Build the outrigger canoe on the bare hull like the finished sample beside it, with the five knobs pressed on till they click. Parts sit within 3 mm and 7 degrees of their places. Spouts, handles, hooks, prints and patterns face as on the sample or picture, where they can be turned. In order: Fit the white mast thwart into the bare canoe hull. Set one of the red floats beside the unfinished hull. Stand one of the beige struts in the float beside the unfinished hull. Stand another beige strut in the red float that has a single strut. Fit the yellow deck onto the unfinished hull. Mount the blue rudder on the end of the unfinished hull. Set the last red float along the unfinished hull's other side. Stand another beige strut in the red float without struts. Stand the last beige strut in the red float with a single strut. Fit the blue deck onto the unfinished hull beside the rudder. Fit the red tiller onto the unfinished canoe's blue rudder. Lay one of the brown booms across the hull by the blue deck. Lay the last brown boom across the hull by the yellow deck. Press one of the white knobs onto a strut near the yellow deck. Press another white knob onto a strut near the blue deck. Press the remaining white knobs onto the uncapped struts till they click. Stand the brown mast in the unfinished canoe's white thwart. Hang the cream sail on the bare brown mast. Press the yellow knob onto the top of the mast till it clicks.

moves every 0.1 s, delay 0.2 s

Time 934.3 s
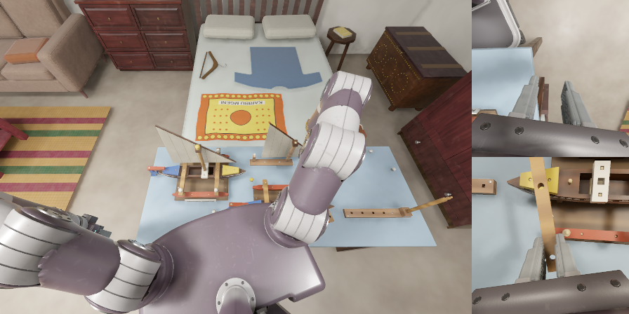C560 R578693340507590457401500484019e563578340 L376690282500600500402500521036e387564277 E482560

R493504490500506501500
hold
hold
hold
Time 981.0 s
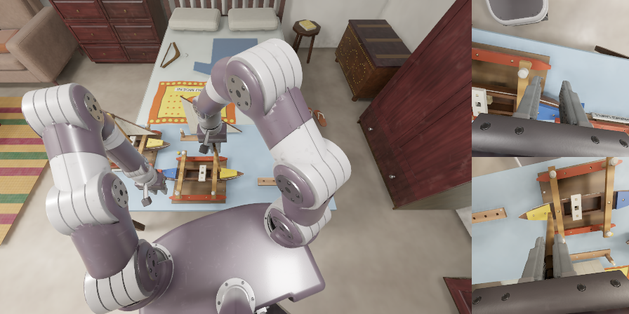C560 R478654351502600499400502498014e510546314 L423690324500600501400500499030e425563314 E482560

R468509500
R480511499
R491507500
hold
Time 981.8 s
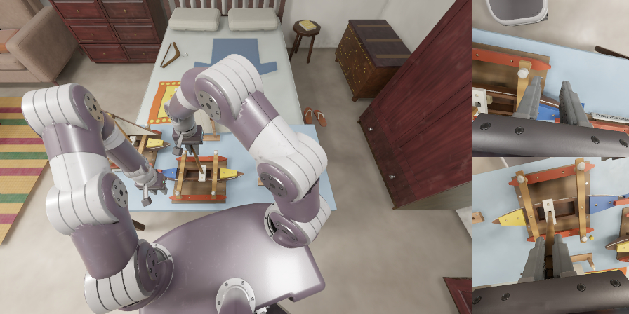C560 R460658352501600499400501498014e497554317 L423690324500600501400500499030e425563314 E482560

hold
R502499499
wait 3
R501503500500501500500
R502507500
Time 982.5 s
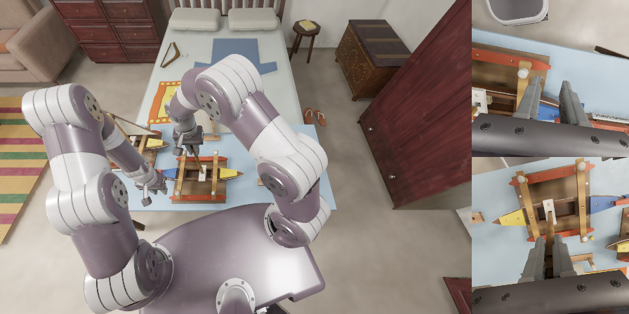C560 R460658352501600499400501498014e497554317 L423690324500600501400500499030e425563314 E482560

R502507500
R501505500
R501504499
R501503499
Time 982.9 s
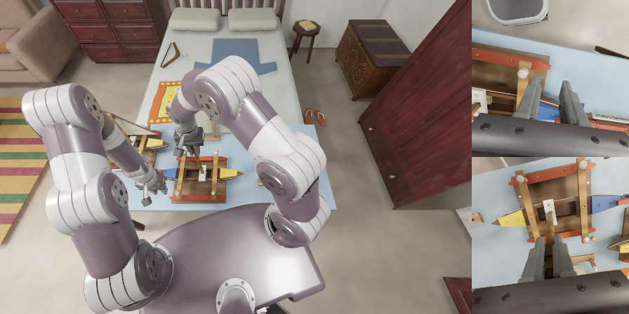C560 R460661352501600499400501499014e497555318 L423690324500600501400500499030e425563314 E482560

hold
R501500499
hold
hold
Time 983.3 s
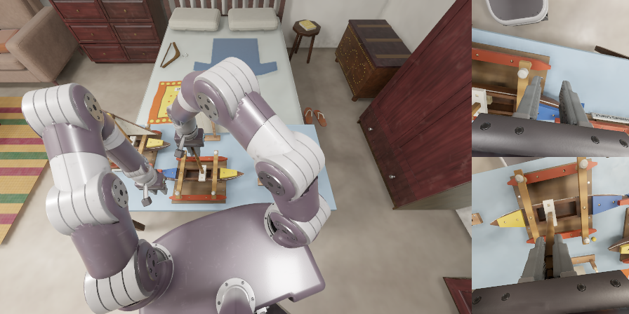C560 R460662352501600499400501499014e496556319 L423690324500600501400500499030e425563314 E482560

R501504499
R501510499
R501512499
R501511499
R500511499
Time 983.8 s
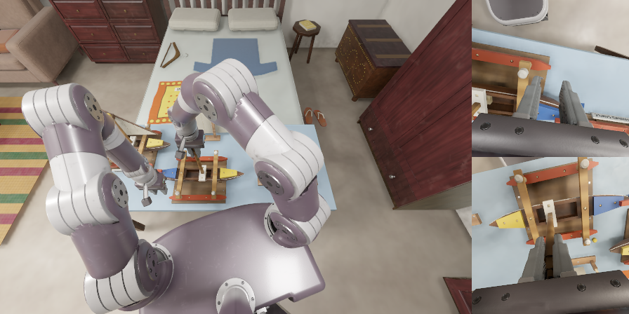C560 R460665352501600499400501499014e495558320 L423690324500600501400500499030e425563314 E482560

R501511499
R501513499
R501513500
R501511500
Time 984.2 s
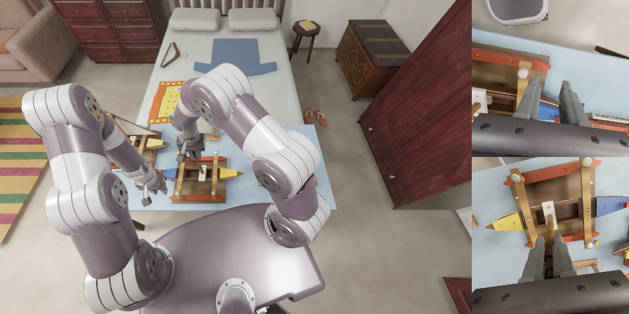C560 R460669352501600499400501499014e494560321 L423690324500600501400500499030e425563314 E482560

hold
hold
R502506499
R502501499501500500513
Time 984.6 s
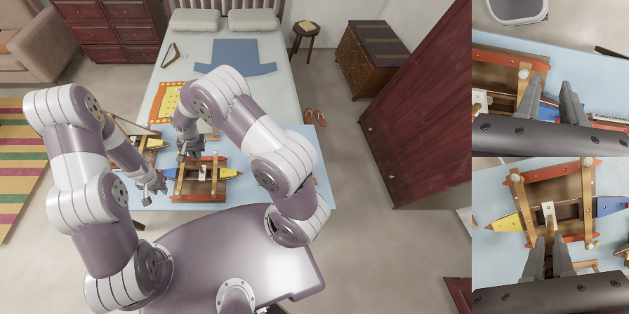C560 R460670353501600499400501499014e493561323 L422690324500600501400500499030e425564315 E482560

R501500499
R501498500
hold
R501496498
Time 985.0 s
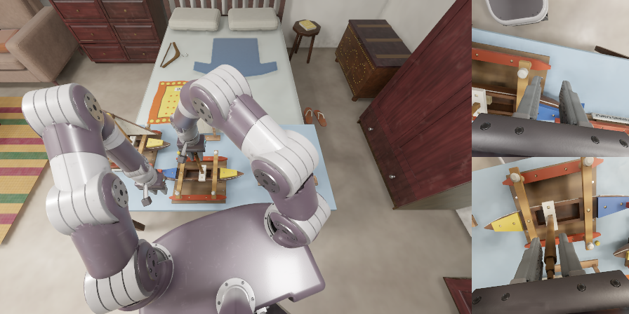C560 R460671352501600500400501499027e494560321 L423690324500600500400500499030e426563314 E482560

R501487499
R501476500
R501470499
R501471501
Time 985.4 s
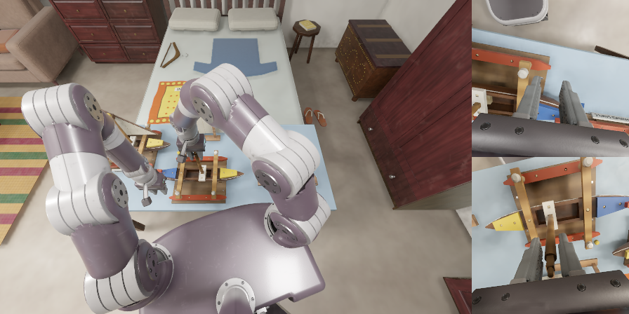C560 R460667352501600500400501499027e495557319 L423690324500600501400500499030e425563314 E482560

R504478511
R508487522
R513501531
R519512534500501500513
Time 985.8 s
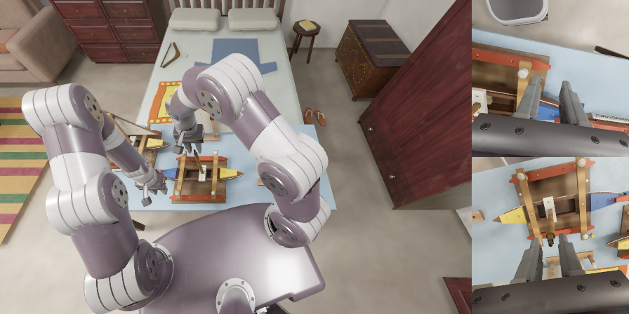C560 R461656354501600500400501499027e498553318 L423690324500600501400500499030e425563314 E482560

R528518527
R536518517
R537516507
R533513501
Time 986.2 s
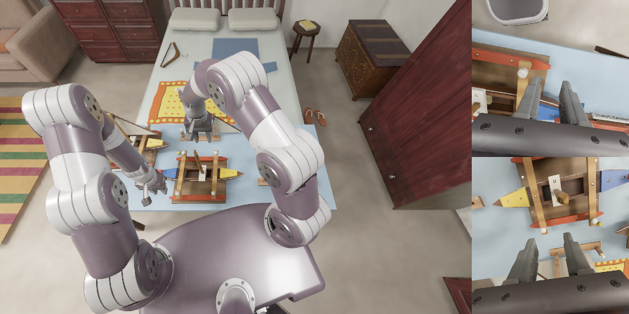C560 R471661368501600499400501500040e503558327 L423690323500600500400500499030e426563313 E482560

R526509499
R518506499
R509503499
R503501499500501500500
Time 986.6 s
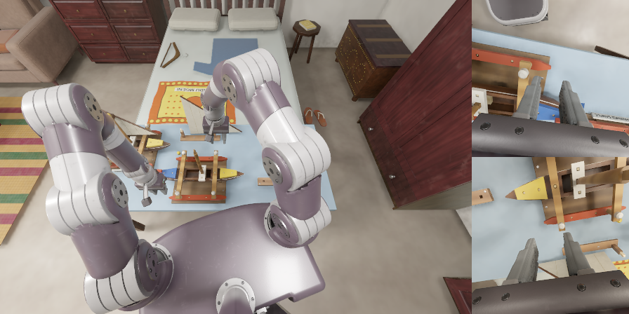C560 R484667370500600500400500500040e508558330 L423690324500600501400500499030e425563314 E482560

hold
hold
hold
B506504500
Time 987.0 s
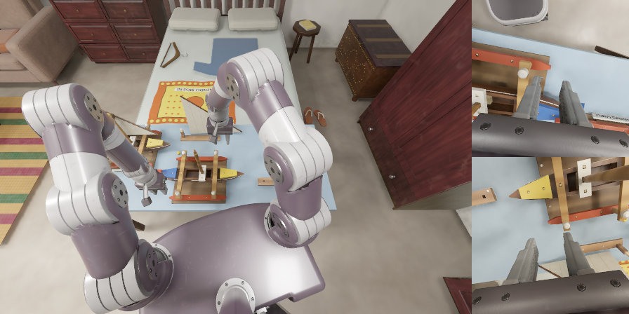C560 R485667370500600500400500501040e508558330 L423690324500600501400500499030e425563314 E482560

B517512500
B529520500
B538527500
B544531501
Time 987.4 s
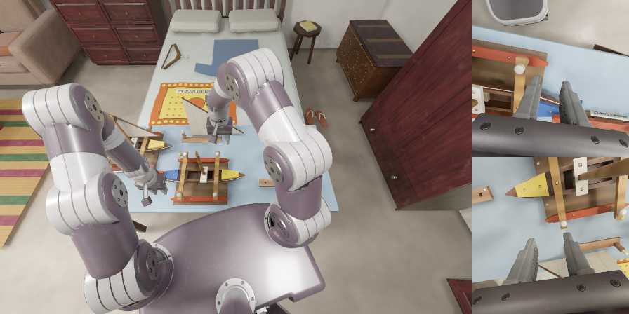C559 R484667371500600500400500501040e505558332 L421689325499600501400499499030e423563316 E482560

B547534501
B547534500
B544531500
B537525500
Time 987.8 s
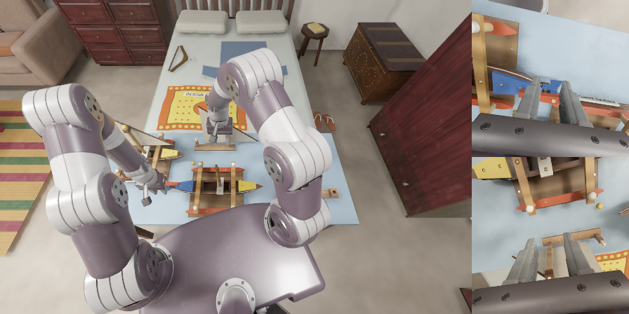C560 R485668370500600499400500501040e509558329 L423690324500600500400500499030e426563313 E482560

B528519500
B517512500
hold
hold
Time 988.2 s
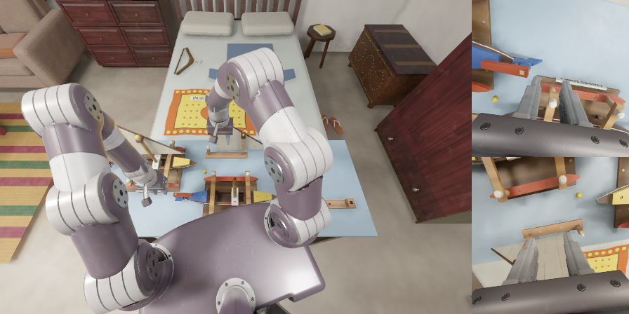C560 R486668369501600499400501500040e510558328 L424690323500600500400500499030e427563312 E482560

hold
hold
hold
hold
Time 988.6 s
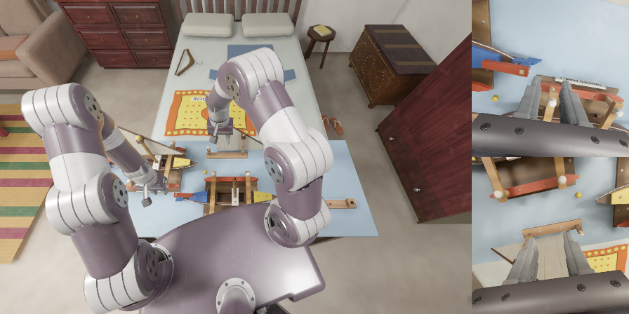C560 R485667370500600500400500501040e507557330 L422689324500600501400500499030e425563315 E482560

hold
hold
R515501508
R529505520
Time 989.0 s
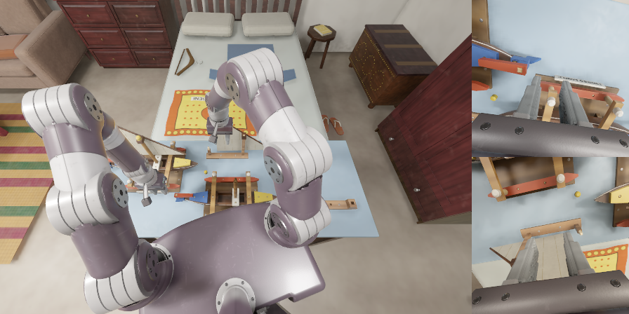C560 R485667369500600500400500501040e508558330 L423690323500600501400500499030e426563314 E482560

R536508527
R538509528
R536510525
R531512521
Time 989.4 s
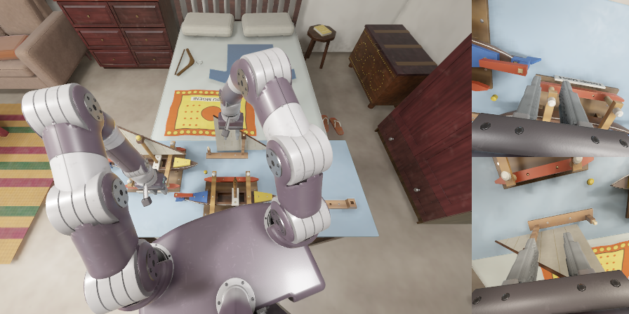C560 R497670379500600499400500501040e513560335 L423690324500600501400500499030e425563314 E482560

R521513514
R512512508
R506507503
R502502500
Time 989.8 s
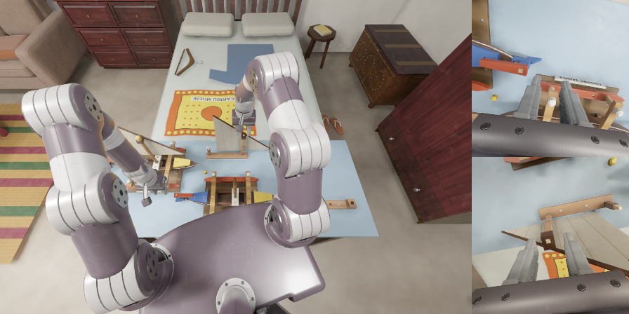C560 R508676388500600499400500501040e520567343 L423690323500600501400500499030e425563314 E482560

R500499499500501500500
hold
hold
R500507500500498500500
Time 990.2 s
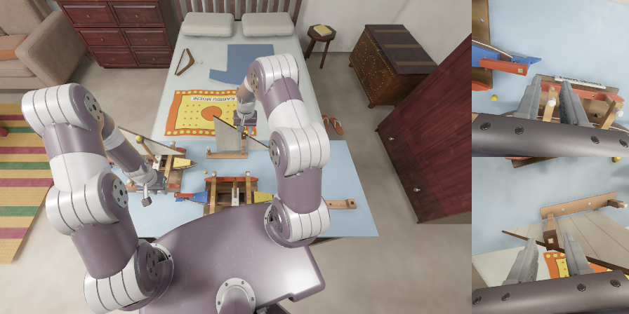C560 R509677388500600499400500501040e520568343 L423690324500600501400500499030e425563314 E482560

R500514501500497499500
R500516501
R500514499501500500500
R500509498
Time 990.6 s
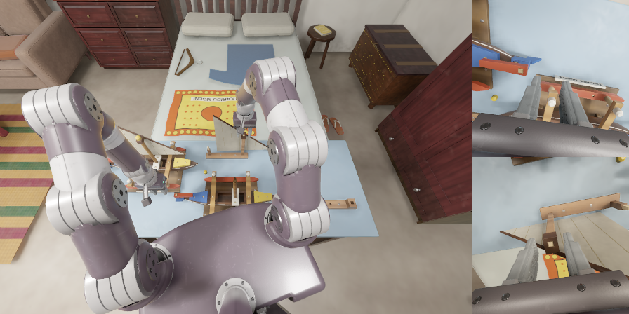C560 R509681388501600499400501499040e520570345 L423690324500600501400500499030e425563314 E482560

R500503498
R500500499
hold
R501500499500500500460
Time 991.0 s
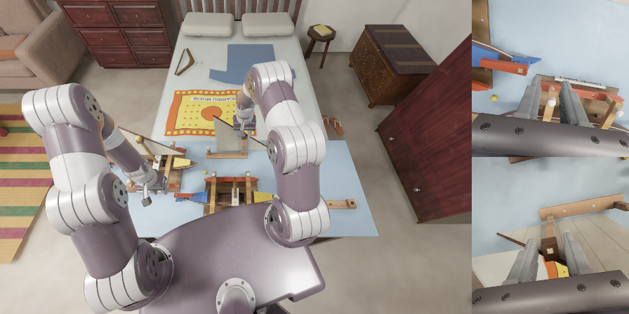C560 R509685388501600499400501499040e519573346 L423690323500600501400500499030e425563314 E482560

hold
R500499499
hold
hold
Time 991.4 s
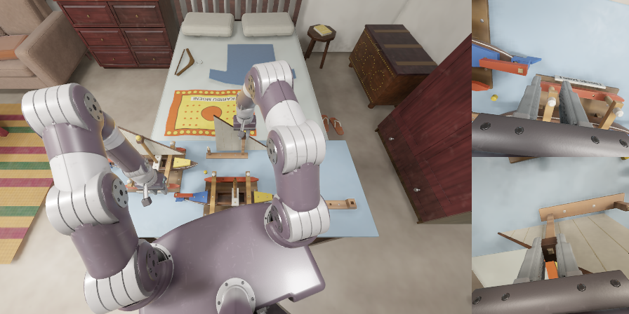C560 R509685388501600499400501499021e519573346 L423690323500600501400500499030e425563314 E482560

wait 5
R499489499
R499479499
R500473499
R500469498
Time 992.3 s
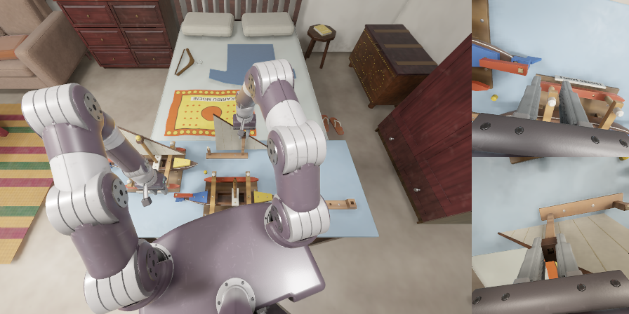C560 R509681388501600499400501499021e519570344 L423690323500600500400500499030e425563314 E482560

R500461499
R500454499
R499450498
R498449498
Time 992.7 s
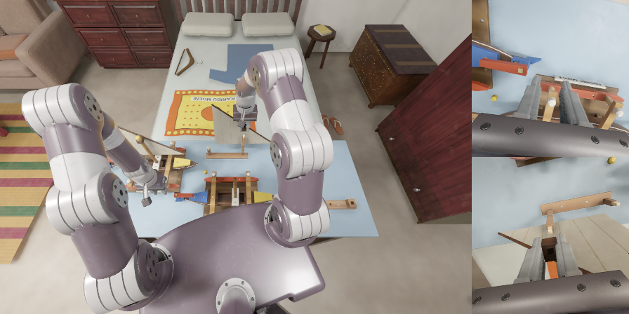C560 R509665388501600500400501499021e521560338 L423690323500600500400500499030e425563314 E482560

R494450496
R488452493
R478465484
R472479473
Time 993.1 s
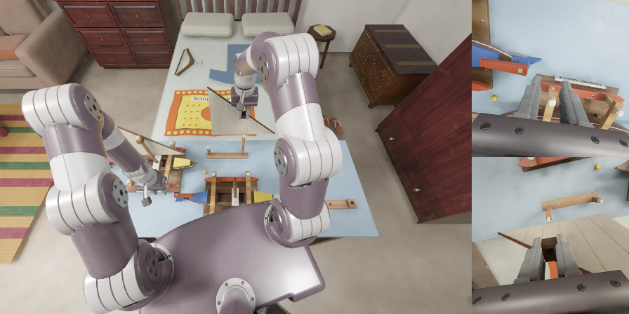C560 R506645387501600500400501499021e522552332 L423690324500600500400500499030e425563314 E482560

R478488462
R487493453
R495494448
R501494447
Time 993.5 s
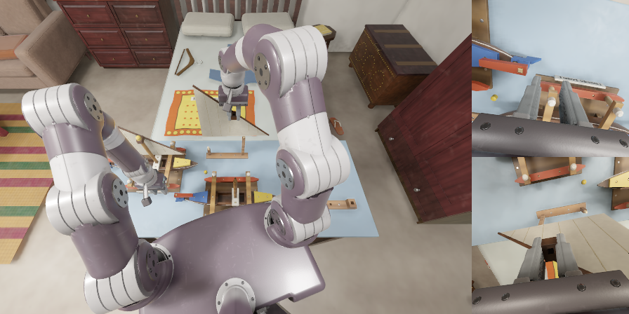C560 R497637374501600500400501499021e520545321 L423690323500600500400500499030e426563314 E482560

R503495448
R503496449
R503497448e512487467
R503500448
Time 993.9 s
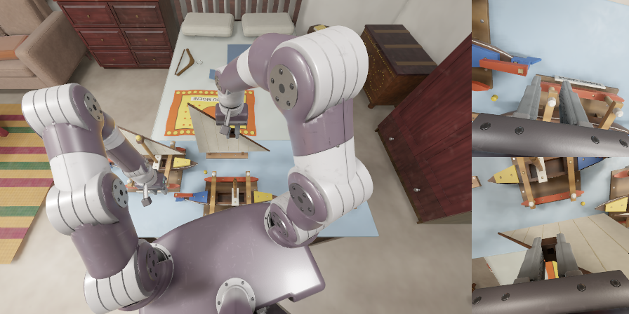C560 R497635352501600500400501499021e523537305 L423690324500600500400500499030e425563314 E482560

R504509450
R504518455
R503525467
R501530479
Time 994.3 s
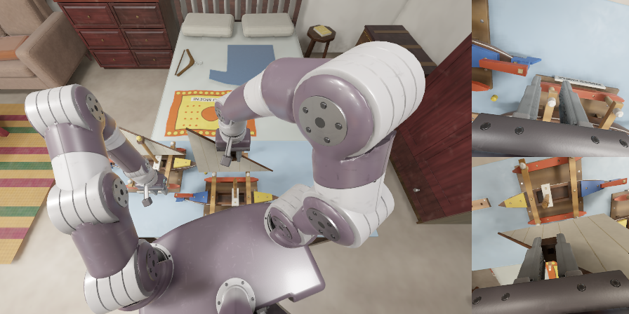C560 R499640329501600500400501499021e529534290 L423691324500600500400500499030e425564315 E482560

R501528488
R501520495
R501510498
hold
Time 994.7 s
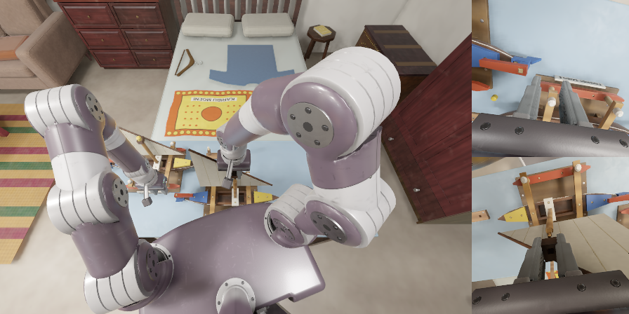C560 R499651323501600499400501499021e526536293 L423691324500600501400500499030e425564315 E482560

hold
hold
R501503499
R501507499
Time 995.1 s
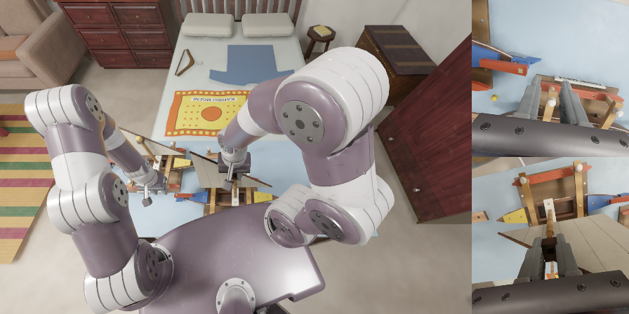C560 R499652323501600500400501499021e525537294 L423691324500600501400500499030e425564315 E482560

R501507499e494501507
R501505499e493499508 Le499500500
R501508499
R500510499
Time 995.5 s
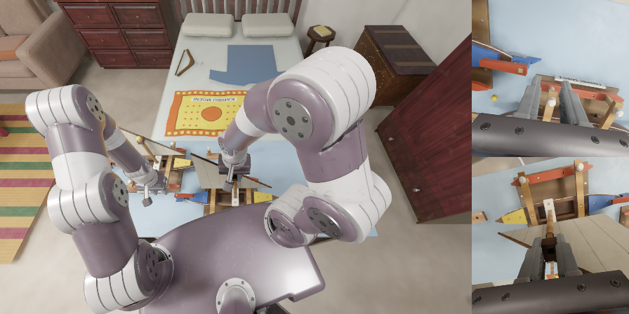C560 R500656323501600499400501499021e522538297 L423691324500600500400500499030e425565315 E482560

R501506499
R501501498
hold
hold
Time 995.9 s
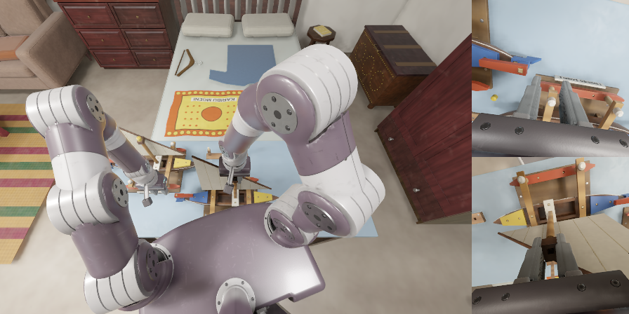C560 R500659322501600499400501499021e520539299 L423691324500600501400500499030e425565315 E482560

R501504499
R501508499
R500509499
R500508500
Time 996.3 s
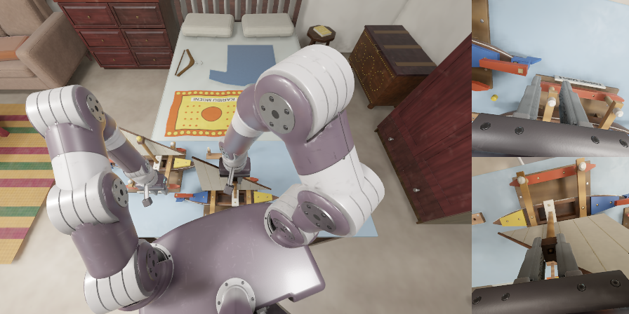C560 R500661322501600499400501499021e519541301 L423691324500600501400500499030e425565315 E482560

R501505499
hold
hold
hold
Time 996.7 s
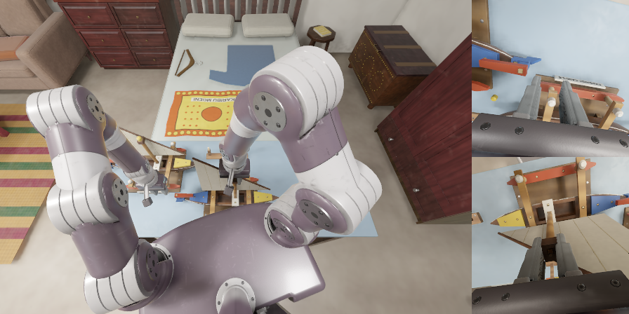C560 R499662323501600500400501499021e518541302 L423691324500600501400500499030e425565315 E482560

R502502498
R502500498499500500513
R501499499
hold
hold
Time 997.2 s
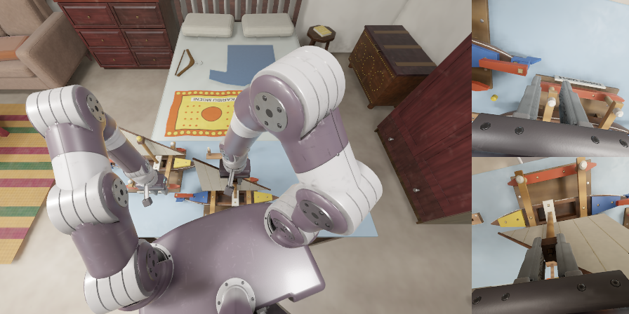C560 R500662322501600500400501499034e518541302 L423691324500600501400500499030e425565315 E482560

R501497498
R501487499
R500475500e512486487 Le500500499
R499466504
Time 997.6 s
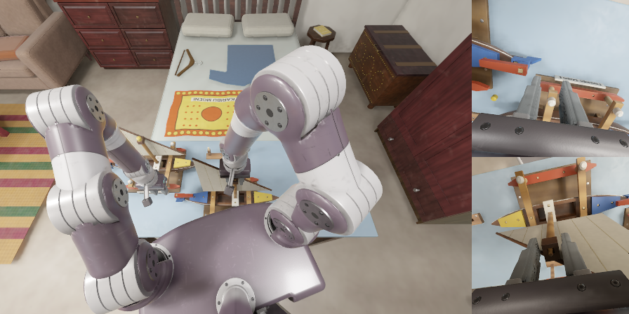C560 R500661322501600499400501499034e520540300 L423691324500600501400500499030e425565315 E482560

R497465511500500500503
R493478526
R489495540
R488512546
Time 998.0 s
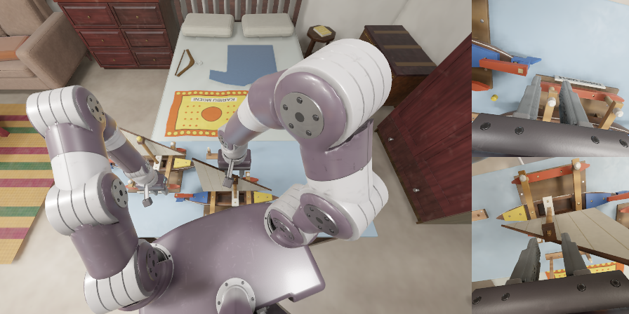C560 R499649325500600500400500499037e525535294 L423691324500600501400500499030e425565315 E482560

R488523545
R489528543
R489529541
R489529540
